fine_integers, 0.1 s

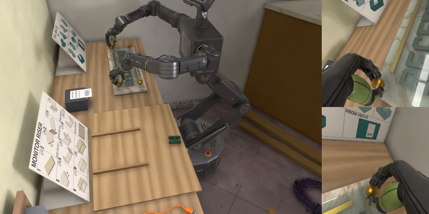R 520 -409 65, 0 1 -100, 67 -74 -1, 19, tips 14 30 124, 24 64 125, 6 64 125, -10 42 56, -22 42 51. L 512 62 65, 0 0 -100, -79 62 0, 19, tips 16 -31 124, 24 -65 125, 6 -65 125, -10 -42 56, -22 -42 51. Base. Camera 559 1370 984, -17 -74 -65, -98 21 1
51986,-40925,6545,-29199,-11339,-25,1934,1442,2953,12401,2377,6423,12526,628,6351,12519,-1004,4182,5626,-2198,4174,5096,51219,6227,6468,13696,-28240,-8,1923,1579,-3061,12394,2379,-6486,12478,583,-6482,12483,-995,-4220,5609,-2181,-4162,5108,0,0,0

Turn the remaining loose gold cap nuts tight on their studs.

52029,-40813,6593,-30497,-7175,165,416,1690,3967,12125,2272,5784,12331,627,5868,12321,-1008,4275,5583,-2144,4120,5133,51374,6242,6565,9690,-29861,150,414,1576,-4656,11894,2278,-5625,12276,583,-5626,12182,-999,-4369,5550,-2117,-4104,5131,9,2,1
